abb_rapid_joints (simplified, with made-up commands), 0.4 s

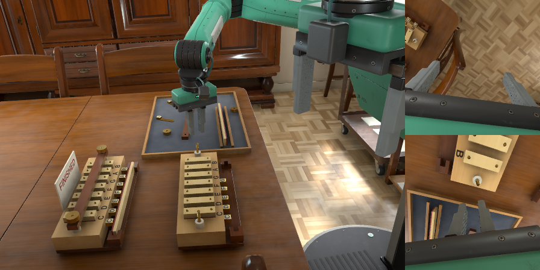R joints 102 34 -107 101 -83 79 -42, 582 -138 118, 1 -2 -100, 95 31 1, 20. L joints 125 66 -93 103 112 -115 61, 483 399 388, 0 0 -100, -33 94 0, 110. Torso joints 533. Base. Camera 685 733 576, -12 -87 -48, -98 17 -6
T_ROB_R: MoveAbsJ [102.2,33.7,-106.8,101.4,-83.2,79.1,-42.1], v10, fine, tool0;
T_ROB_R: g_MoveTo 19.8;
T_ROB_L: MoveAbsJ [125.3,66.0,-92.9,103.3,112.1,-114.5,61.3], v10, fine, tool0;
T_ROB_L: g_MoveTo 110.0;
Set_torso [532.7];
Set_base [0.0,0.0,0.0];

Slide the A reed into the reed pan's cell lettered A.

T_ROB_R: MoveAbsJ [103.0,37.4,-109.0,100.2,-82.6,78.3,-30.1], v150, fine, tool0;
Set_base [0.1,-0.2,0.0];
